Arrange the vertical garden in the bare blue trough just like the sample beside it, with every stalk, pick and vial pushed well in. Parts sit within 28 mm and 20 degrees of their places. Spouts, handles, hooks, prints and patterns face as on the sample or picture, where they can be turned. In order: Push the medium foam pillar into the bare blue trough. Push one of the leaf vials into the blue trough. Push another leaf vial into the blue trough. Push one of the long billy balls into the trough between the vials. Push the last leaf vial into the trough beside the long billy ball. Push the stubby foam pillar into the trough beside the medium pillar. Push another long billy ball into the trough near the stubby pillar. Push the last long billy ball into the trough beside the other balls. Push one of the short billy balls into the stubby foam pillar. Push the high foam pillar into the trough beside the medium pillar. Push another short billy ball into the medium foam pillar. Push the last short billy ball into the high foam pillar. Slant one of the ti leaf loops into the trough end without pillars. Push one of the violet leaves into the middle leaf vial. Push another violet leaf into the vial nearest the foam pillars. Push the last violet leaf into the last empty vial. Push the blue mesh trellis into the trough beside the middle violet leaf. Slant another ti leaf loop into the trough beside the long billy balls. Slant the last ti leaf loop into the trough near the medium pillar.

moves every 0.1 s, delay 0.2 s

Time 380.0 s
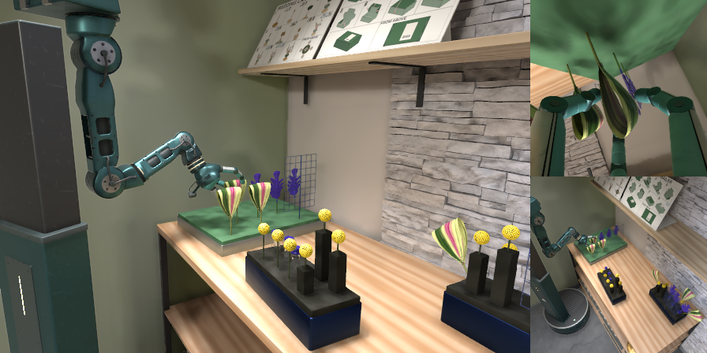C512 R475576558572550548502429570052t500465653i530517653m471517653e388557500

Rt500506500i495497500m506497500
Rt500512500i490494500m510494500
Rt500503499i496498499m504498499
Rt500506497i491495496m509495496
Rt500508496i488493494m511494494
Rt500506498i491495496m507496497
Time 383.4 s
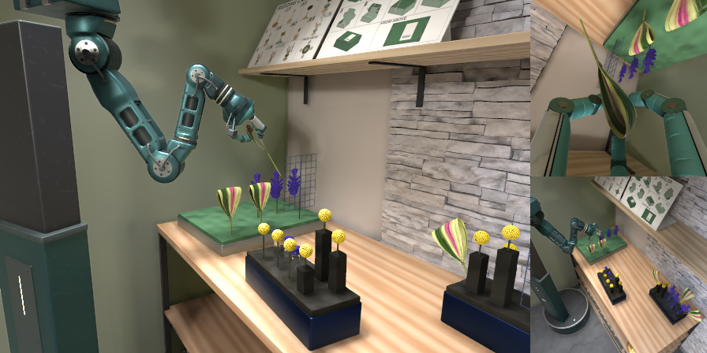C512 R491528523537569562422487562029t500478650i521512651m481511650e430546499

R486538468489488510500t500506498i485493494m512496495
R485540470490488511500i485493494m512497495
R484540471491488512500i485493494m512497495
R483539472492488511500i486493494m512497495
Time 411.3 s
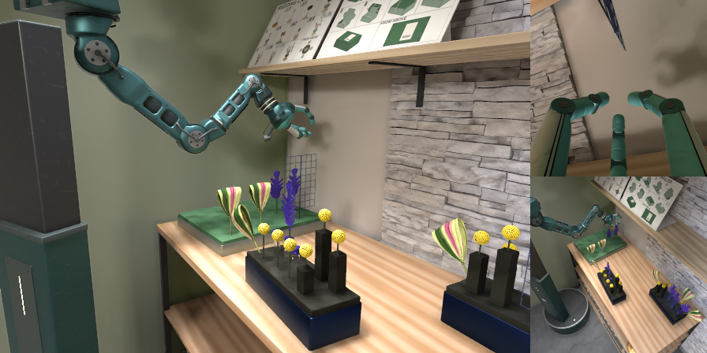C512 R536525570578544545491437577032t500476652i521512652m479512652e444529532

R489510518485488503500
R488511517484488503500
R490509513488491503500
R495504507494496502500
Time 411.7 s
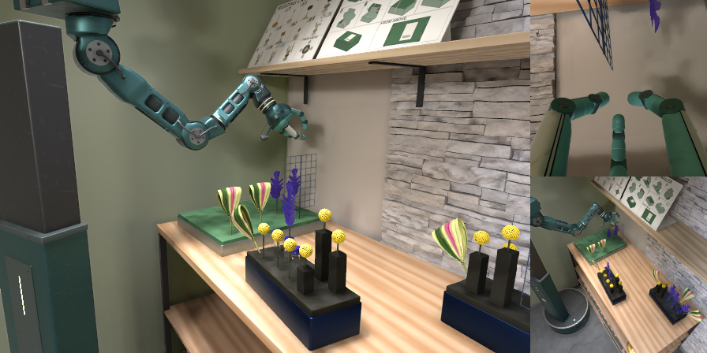C512 R531530577568557546478455587032t500476652i521512652m479512652e443527536

hold
hold
hold
hold
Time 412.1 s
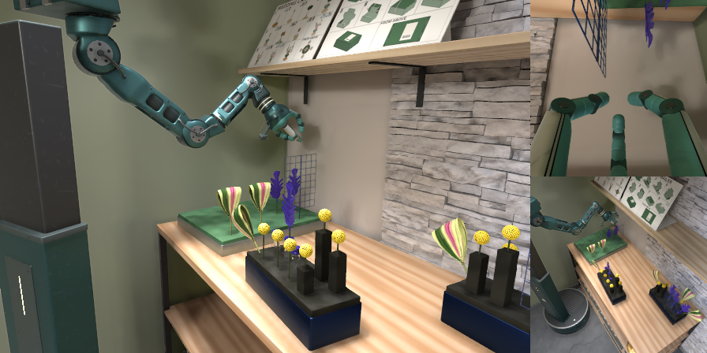C512 R530531579565561545476460588032t500476652i521512652m479512652e443526538

R495506506494495501500
R490511513488490503500
R487513516485488505500
R486513514484489505500
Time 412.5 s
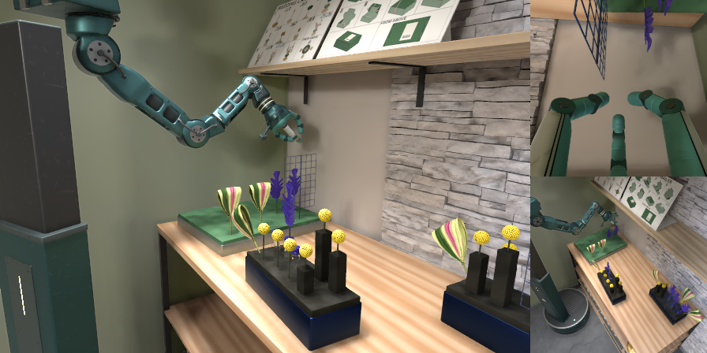C512 R528533581561566545470466589032t500476652i521512652m479512652e442525539

R486514513484489505500
R486514511485489505500
R485516509485489506500
R485517508485490507500
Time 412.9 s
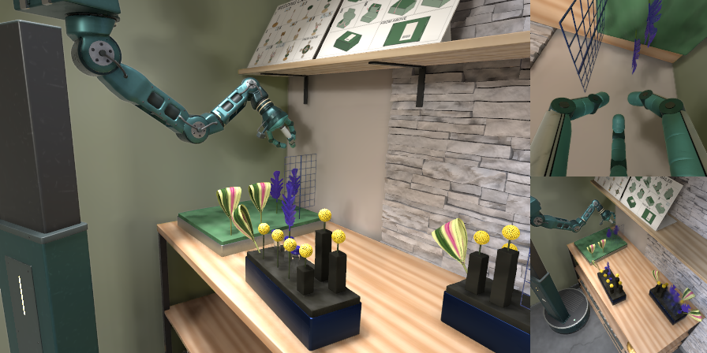C512 R522540587548579537458484589032t500476652i521512652m479512652e441523544

R485518506485490507500
R485520504486491507500
R487520501488493506500
R489519500490495505500
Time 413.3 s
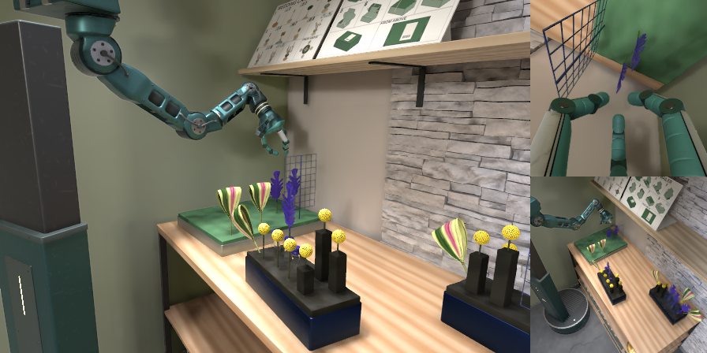C512 R515548589535590525446498584032t500476652i521512652m479512652e440520548

R494516499494497503500
R497513501
R499508501
hold
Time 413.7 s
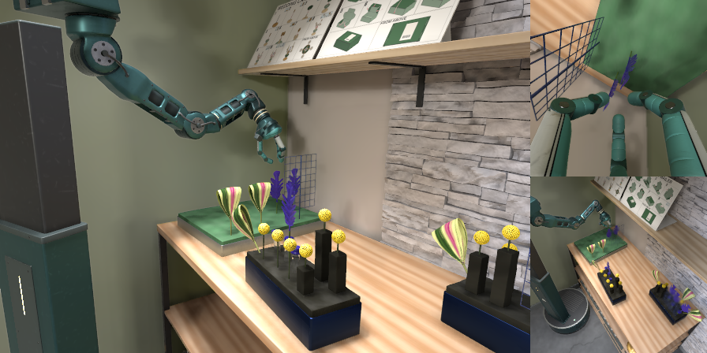C512 R512555589530594517442504581032t500476652i521512652m479512652e439521549

hold
hold
R500506500m501500500
R500513500t500503499i495497498m505497498
R500518500t500502500i498499500m502499500
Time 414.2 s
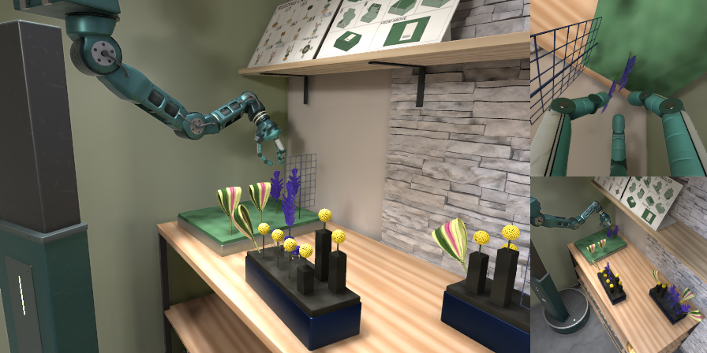C512 R512556589530594517442503581032t500476652i521512652m479512652e439521549

R500521499t500501500i499499500m502499500
R500522500t500504499i496497498m505497498
R500522500t500499500i500500501m501500500
R500519500501500500500t500503499i496498499m503498499
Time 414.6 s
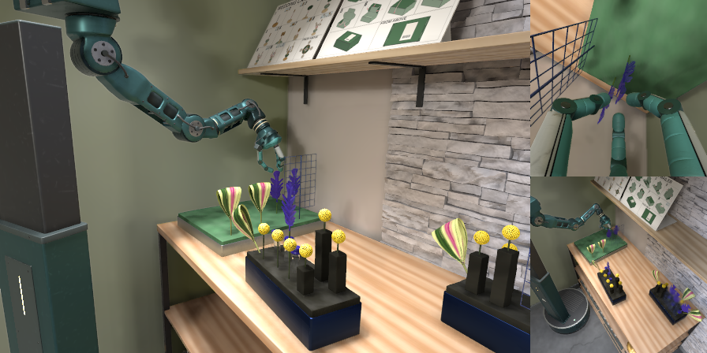C512 R512565589530594517442503581025t500479652i518510651m483510652e438523548

R499516499t500500501i502501501m498501501
Rt500501500i498499499m501499500
R500502500t500499501i502501501m498501501
hold
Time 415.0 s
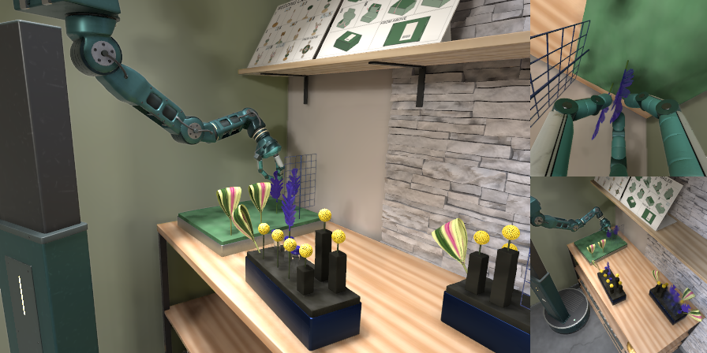C512 R512572589529594518442503581022t500480652i516509651m484510651e437525547

hold
Rt500502500i499499500m501499500
Rt500505500i496498500m503498500
hold
Rt500505500i496498500m503498500
Rt500505500i496498500m503498500
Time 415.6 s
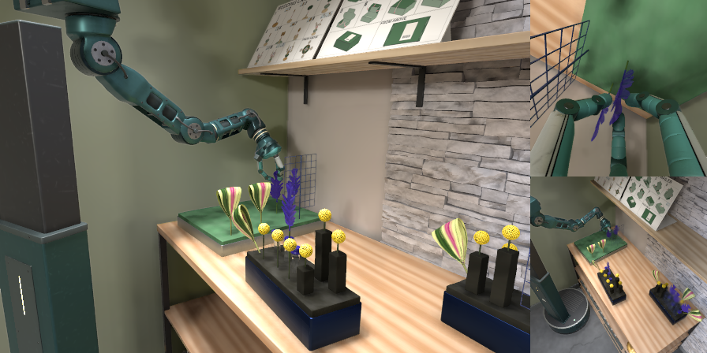C512 R512571589530594518442503581019t500483652i515509652m484509652e437525547

Rt500505500i496498500m503498500
Rt500505500i496498500m504498500
Rt500499500i495497500m504498500
Rt500499500
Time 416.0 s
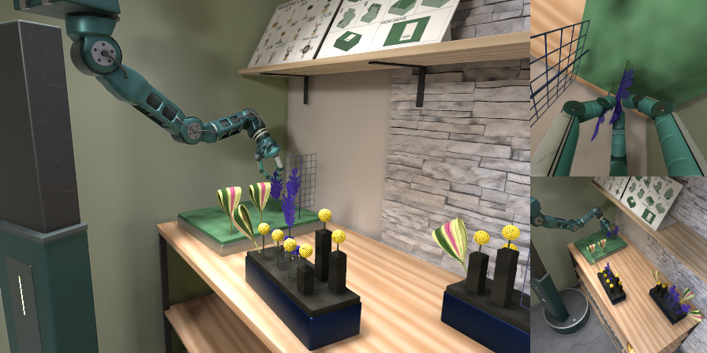C512 R512571589530594518442503581010t500488653i512507653m488507652e437525547

Ri494497499m504498500
Ri494496499m504498500
Rm504498500
Rt500503499i497498498m502499499
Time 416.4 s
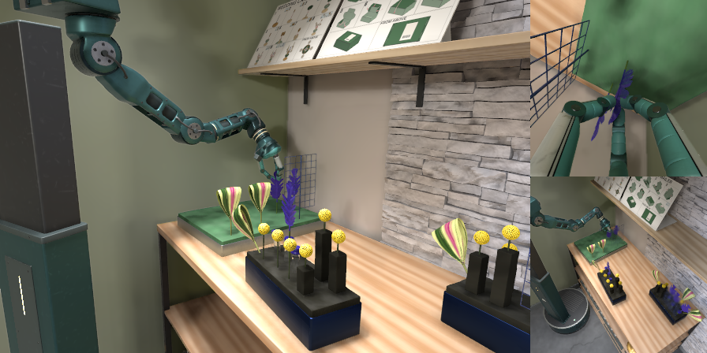C512 R512571589530594518442503581006t500487653i509505654m491505653e437525547

Rt500507497i493496495m505497496
Rt500510496i489494493m509495494
Rt500510495i488493492m510494493
R500499500
R500493500m509494494
R500486500
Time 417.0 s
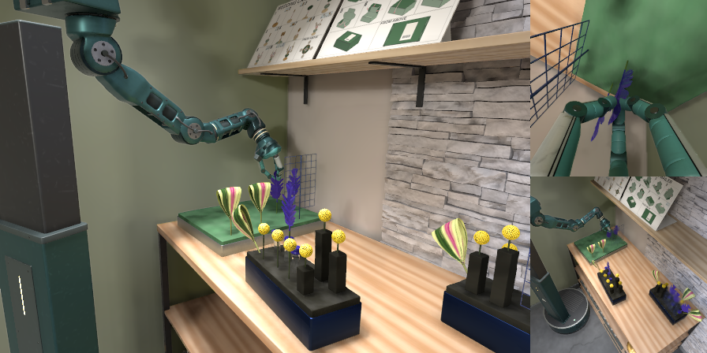C512 R512571589529594518442503581001t500488653i507504653m493504652e437525547

R501480500
R500477500
R500478500
R499482500
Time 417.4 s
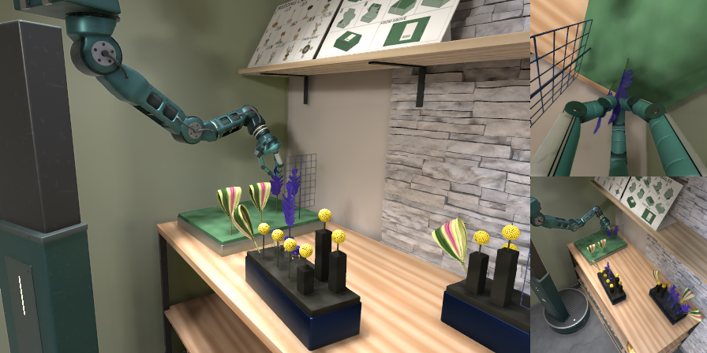C512 R512566589530594518442503581001t500488653i506504653m493504651e438523548

hold
R500497500
hold
hold
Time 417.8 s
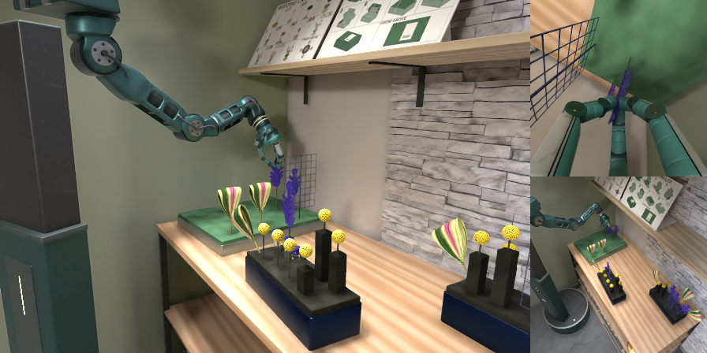C512 R512560589530594518442503581001t500488653i506504652m493504651e438522548

R500493500
R500484500
R500473500
R500464500
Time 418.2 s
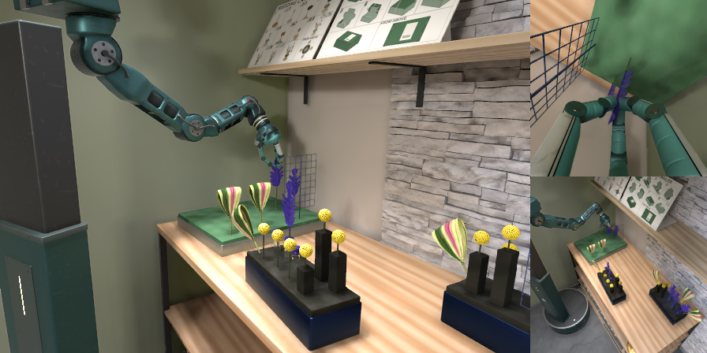C512 R512558589530594518442503581001t500488653i506504652m493504651e439521549

R500456501502501500500
R501453503504502499500
R504457506509503496500
R507464508514504493500
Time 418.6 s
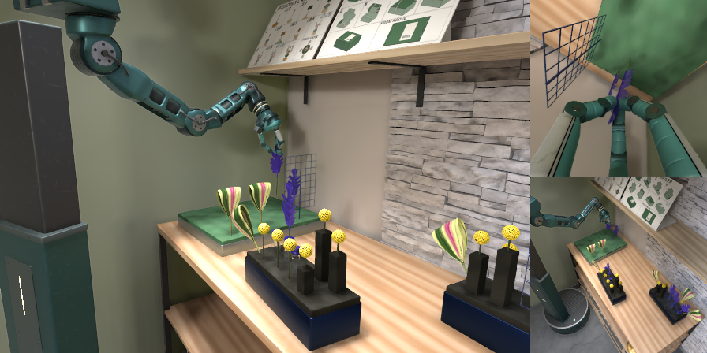C512 R512542589530593520443501582001t500488653i506504652m493504651e442515551

R506473505517505492500
R504480501518506492500
R501488496517507494500
R499493493517507495500
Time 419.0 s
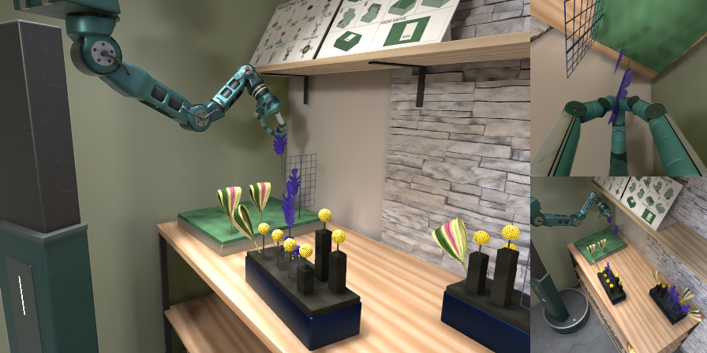C512 R514527592541584536447490584001t500488653i506504652m493504651e442517550

R497499491518507496500
R496502489518508497500
R494504488517509499500
R494504487517509500500
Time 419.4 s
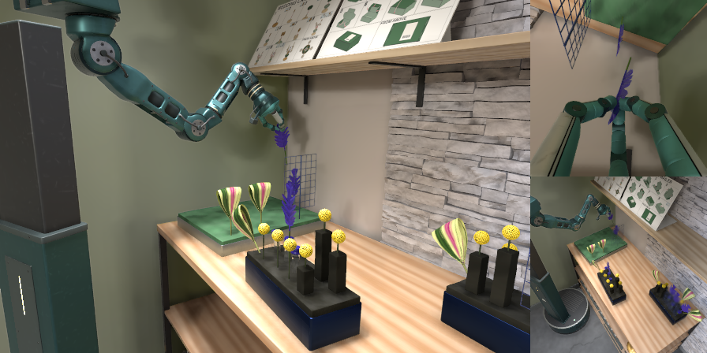C512 R514525589551570551455471585001t500488653i506504652m493504651e439526543

R495504486517509501500
R496503484517509501500
R498503482517510501500
R500502479516511502500
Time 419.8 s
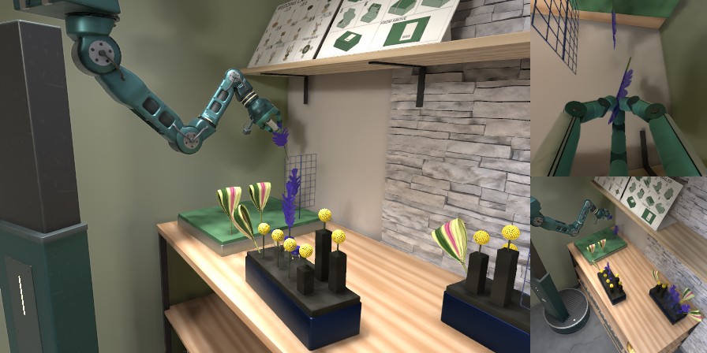C512 R512526584558556559466450580001t500488653i506504652m493504651e436534536

R503501477515511503500
R505500476515511503500
R508499475515512503500
R511499474514513503500
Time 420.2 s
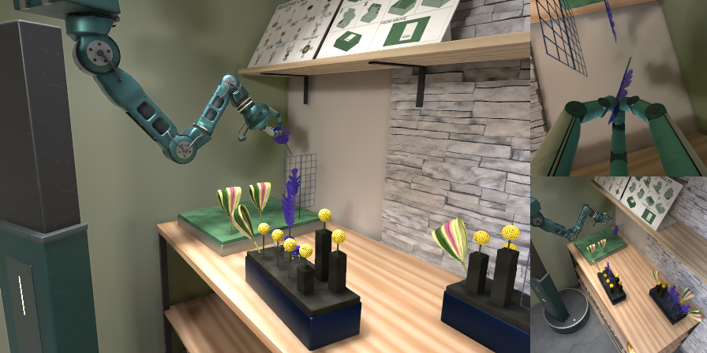C512 R513526575567543561480432570001t500488653i506504652m493504651e433539528

R514498473513514503500
R515497473513514504500
R516496474513513504500
R517495474513513504500
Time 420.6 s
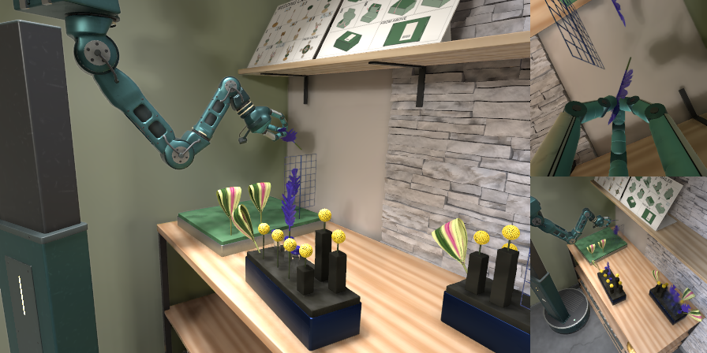C512 R518525564576534555496418557001t500488653i506504652m493504651e434540523

R518495474513514504500
R518496475514514504500
R518496475513514504500
R518496475513514505500
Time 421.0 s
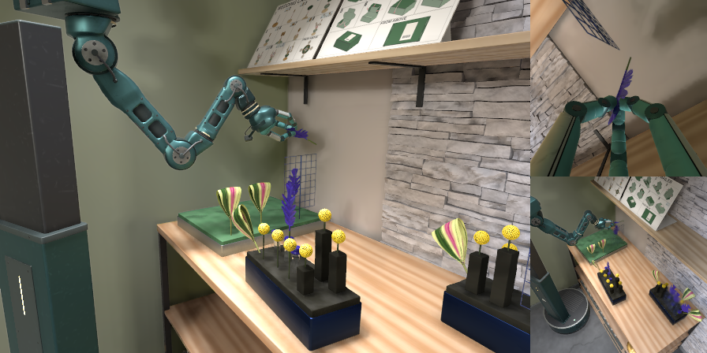C512 R525523552584529545511409540001t500488653i506504652m493504651e438539518

R517497475513514505500
R516498475513514505500
R515498475512513505500
R515499475512513506500
